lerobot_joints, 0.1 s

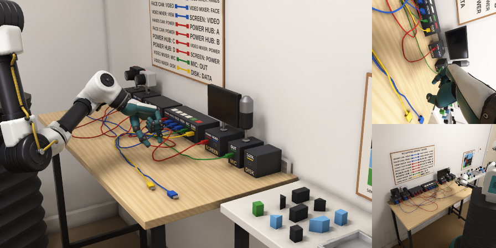R joints -11 14 121 -27 -84 11, 331 -404 105, -18 -52 -83, 95 -33 0, 16, tips 15 25 124, 15 69 126, 6 44 74, -10 40 66, -21 39 59. Torso joints 415. Base. Camera -801 -1184 600, 82 48 -31, 50 -87 -3
{"j1.pos": -11.4, "j2.pos": 14.3, "j3.pos": 121.5, "j4.pos": -27.4, "j5.pos": -83.7, "j6.pos": 10.6, "grip.pos": 17, "thumb_x.pos": 15.5, "thumb_y.pos": 25.2, "thumb_z.pos": 124.4, "index_x.pos": 15.4, "index_y.pos": 68.7, "index_z.pos": 125.6, "middle_x.pos": 6.3, "middle_y.pos": 43.6, "middle_z.pos": 73.9, "ring_x.pos": -9.8, "ring_y.pos": 40.0, "ring_z.pos": 65.9, "little_x.pos": -21.4, "little_y.pos": 39.3, "little_z.pos": 59.3, "t1.pos": 414.5, "forward.pos": 0.0, "left.pos": 0.0, "turn_left.pos": 0.0}

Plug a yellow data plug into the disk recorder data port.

{"j1.pos": -15.8, "j2.pos": 17.7, "j3.pos": 120.1, "j4.pos": -30.6, "j5.pos": -89.4, "j6.pos": 24.5, "grip.pos": 16, "thumb_x.pos": 15.3, "thumb_y.pos": 25.1, "thumb_z.pos": 124.4, "index_x.pos": 15.9, "index_y.pos": 67.9, "index_z.pos": 125.6, "middle_x.pos": 6.2, "middle_y.pos": 43.0, "middle_z.pos": 74.0, "ring_x.pos": -9.8, "ring_y.pos": 40.0, "ring_z.pos": 65.9, "little_x.pos": -20.9, "little_y.pos": 39.4, "little_z.pos": 58.6, "t1.pos": 414.5, "forward.pos": 0.0, "left.pos": -0.1, "turn_left.pos": 0.0}
